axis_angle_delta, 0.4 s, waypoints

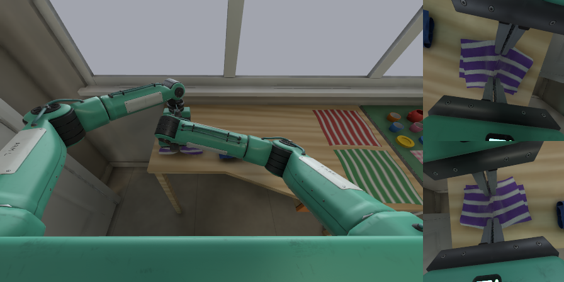R 566 142 798, 35 2 -93, 9 -100 1, 3. L 643 145 796, -24 -2 -97, -8 100 0, 4. Base. Head 0 52. Camera 131 1 1396, 61 0 -79, 0 -100 0

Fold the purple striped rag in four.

right position: 0.0 -0.1 0.4; rotation: 0.44 0.61 -0.66 0.1; gripper: 0.1
left position: 0.1 0.0 0.4; rotation: 0.35 -0.94 0.00 0.1; gripper: 0.1
base: 0.0 0.0 0.0
